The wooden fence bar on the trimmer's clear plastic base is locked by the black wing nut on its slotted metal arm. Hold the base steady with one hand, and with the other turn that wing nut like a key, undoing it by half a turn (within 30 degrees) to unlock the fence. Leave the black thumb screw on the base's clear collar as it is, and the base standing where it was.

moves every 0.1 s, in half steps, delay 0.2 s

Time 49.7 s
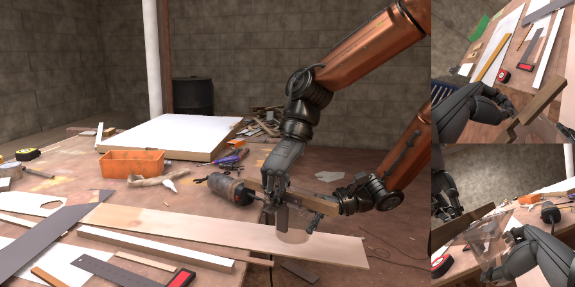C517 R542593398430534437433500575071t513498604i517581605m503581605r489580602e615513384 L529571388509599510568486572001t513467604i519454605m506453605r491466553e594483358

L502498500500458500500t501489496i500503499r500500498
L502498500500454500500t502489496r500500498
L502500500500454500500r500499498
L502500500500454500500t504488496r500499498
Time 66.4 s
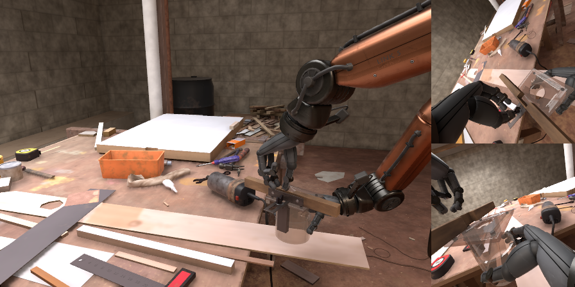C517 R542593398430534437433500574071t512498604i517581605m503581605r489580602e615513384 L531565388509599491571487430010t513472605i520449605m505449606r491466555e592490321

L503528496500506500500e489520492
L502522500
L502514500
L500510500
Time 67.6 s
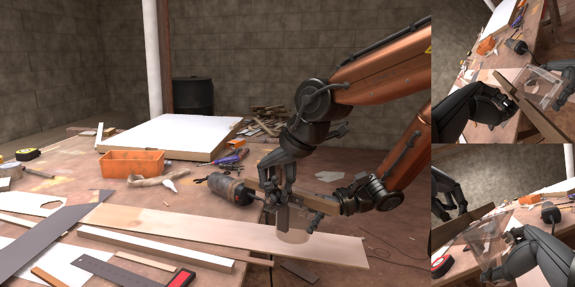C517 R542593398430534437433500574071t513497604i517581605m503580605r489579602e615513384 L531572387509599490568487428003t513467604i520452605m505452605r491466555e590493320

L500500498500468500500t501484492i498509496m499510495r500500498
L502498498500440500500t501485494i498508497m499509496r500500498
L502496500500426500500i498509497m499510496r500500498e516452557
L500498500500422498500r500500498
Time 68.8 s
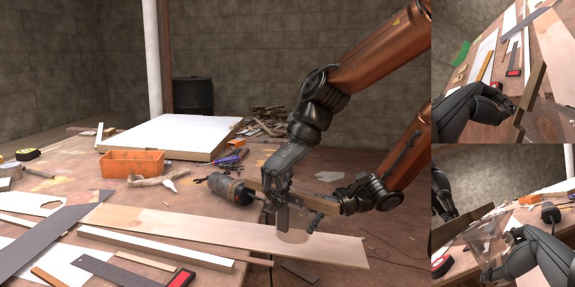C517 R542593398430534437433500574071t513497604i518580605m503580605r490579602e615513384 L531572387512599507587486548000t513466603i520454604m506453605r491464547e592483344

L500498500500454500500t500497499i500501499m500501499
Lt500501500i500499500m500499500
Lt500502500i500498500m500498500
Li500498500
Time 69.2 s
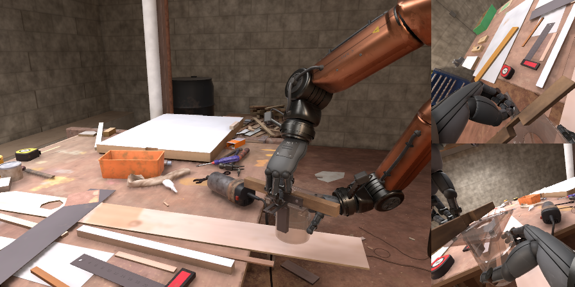C517 R542593398430534437433500574071t513497604i518580605m503580605r490579602e615513384 L531572387508599511559486579001t513467603i520454604m506452605r491464547e590486352

Li500499500m500499500
L500498500
L500488498
L500476498t501499500
L502464500
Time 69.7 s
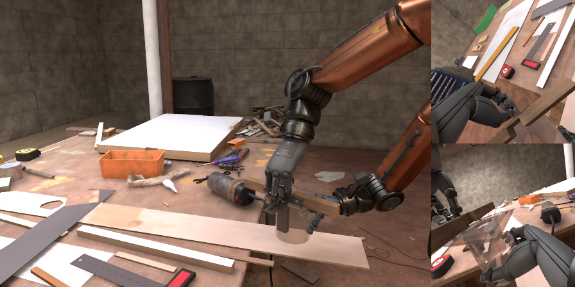C517 R542593398430534437433500574071t513497604i518581605m503580605r490579602e615513384 L531571387508599511560486579005t513469604i520452604m505451605r491464547e590486352

L502460500t500501500m500499500r500501502
L502470500t500502500i500499500r500501504
L500482500t499503501i500498501r500501504
Lr500501505
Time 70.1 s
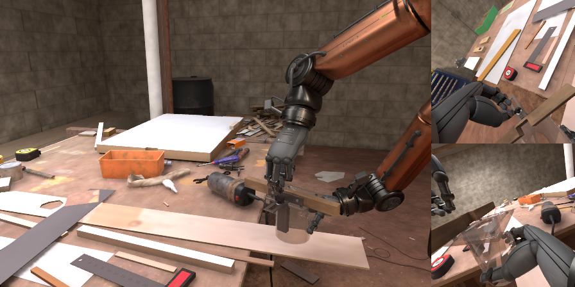C517 R542593398430534437433500574071t513497604i517581605m503580605r490579602e615513384 L531564387508599511560486579005t513469604i520452604m505450605r491464548e592484351

Lt500502501r500501504
Rm501490499r500495500 Lt500501500r500501504
hold
R497498504 L502494500t500506500i500494500m500494500
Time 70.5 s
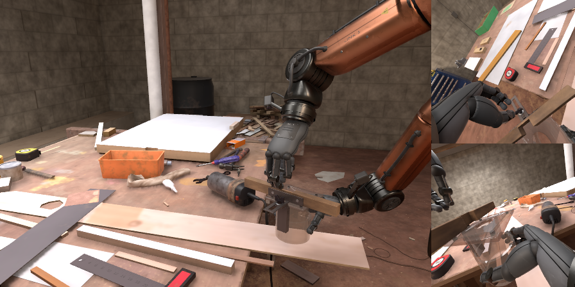C517 R542593398430534437433500574071t513497604i517581605m503580605r490579602e615513384 L530563387508599511560486579010t513472605i520450605m505450605r491466554e593483351

R484496516500508500500e498504502 L505466495t500510500i500489500m500489500
R465494531500520500500e498504502 L510436487t500509500
R451492544500528500500 L520420471i500495500
R444492553500532500500 L531420454
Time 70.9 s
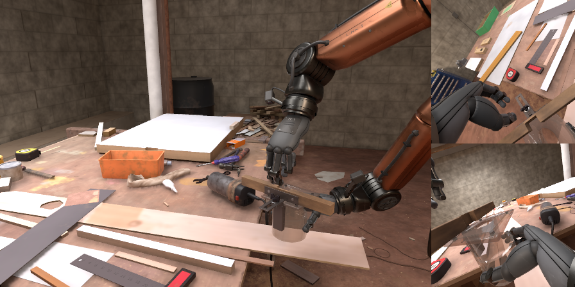C517 R539593400427534440436500577071t513497604i517581605m504580605r489579602e615513384 L531558386508599511560486579024t513479604i520442605m506442605r491466555e594481350

R440492556500534500500 L539430439
R440494554500534500500 L544444433
R440496554500534502500e489528509 L541460439
R438496556500536502500e489540505 L533474452
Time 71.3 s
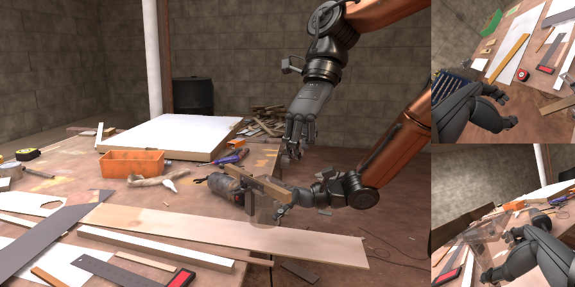C517 R526592412415534459457500590071t513497604i517581605m504580605r489579602e613514388 L538543375508599511560486579030t513482604i520439605m506439605r491466555e603471342

R438500556500536500500 L518488472
R438504552500534500500
R442520550500532500500
R449536545500530500500
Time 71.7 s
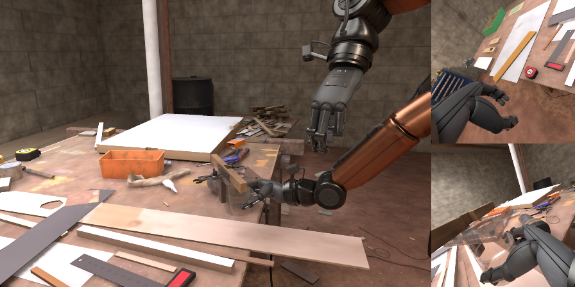C517 R512592425408534482481500598071t513497604i517581605m504580605r489579602e610522390 L543538367508599511560486579030t513482604i520439605m506439605r491466555e612465334

R467546532500520500500
R484548516500510500500
R493544505
R498534502
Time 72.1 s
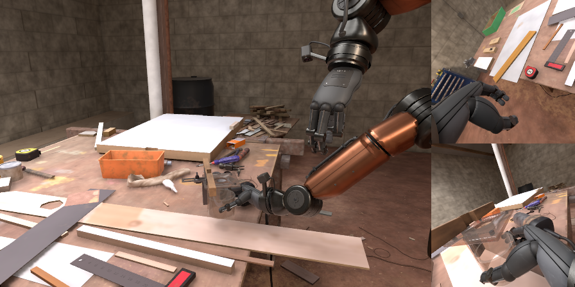C517 R503600433406534499499500600071t513497604i517581605m504580605r489579602e605536400 L543538367508599511560486579030t513482604i520439605m506439605r491466555e612465334

R500526500
R502518498
hold
hold
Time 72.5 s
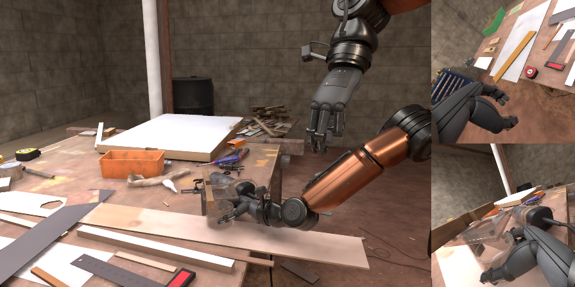C517 R502607434406534500500500600071t513497604i517581605m504580605r489579602e604545405 L543538367508599511560486579030t513482604i520439605m506439605r491466555e612465334

R500500500
hold
hold
Rt501529500i499482501m500492500r500496500
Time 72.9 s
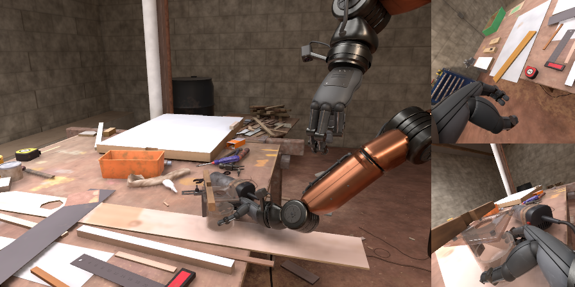C517 R502608434406534499499500600071t513497604i518581605m504580605r490579602e604546405 L543538367508599511560486579030t513482604i520439605m506439605r491466555e612465334

Rt500510501i500494501m500497500r500499500
Rt500499500i500501500m500501500r500501500
Rt500497500i500503500m500503500r500503500
Rt500497500i500505500m500505500r500505500
Rt500494499i500506499m500509500r500507500
Rt500496499i500504499m500506500r500506500
Rr500505500
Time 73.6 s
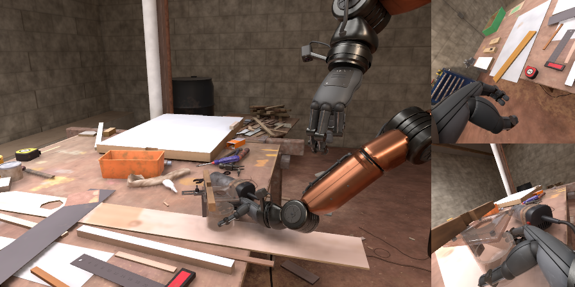C517 R502608434406534499499500600081t512492604i518586605m504585605r489584602e604546405 L543538367508599511560486579030t513482604i520439605m506439605r491466555e612465334

Ri500502499
hold
hold
hold
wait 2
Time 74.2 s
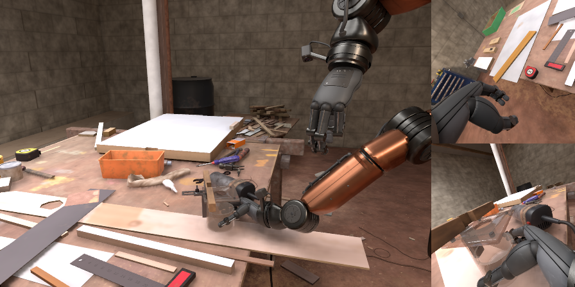C517 R502608434406534499499500600081t512489603i518586605m504589605r489590602e604546405 L543538367508599511560486579030t513482604i520439605m506439605r491466555e612465334

Ri500503499
hold
hold
hold
hold
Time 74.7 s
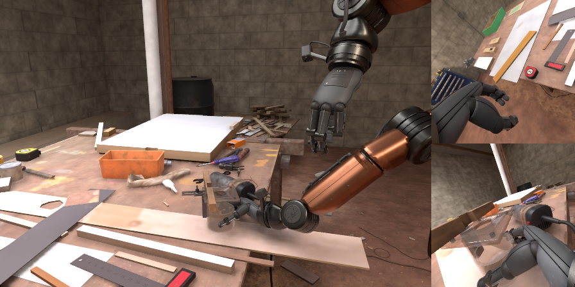C517 R502608434406534499499500600081t512489603i518588605m504589605r489590602e604546405 L543538367508599511560486579030t513482604i520439605m506439605r491466555e612465334

hold
R504498501t500501500
R520490499
R538480499e511458451
R559468498
R573456498
